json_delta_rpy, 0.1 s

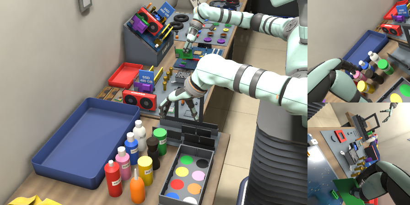R 590 -288 87, 33 7 -94, 1 100 8, 7, tips 13 30 104, 17 49 106, 4 50 105. L 425 407 234, -6 0 -100, -100 -1 6, 81, tips 13 10 103, 18 -89 104, 3 -90 105. Base. Camera 216 1151 841, 30 -76 -58, -94 -34 -4

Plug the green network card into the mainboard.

{"right": {"position": {"x": 0.0, "y": -0.1, "z": -0.3}, "grip": 0.00}}
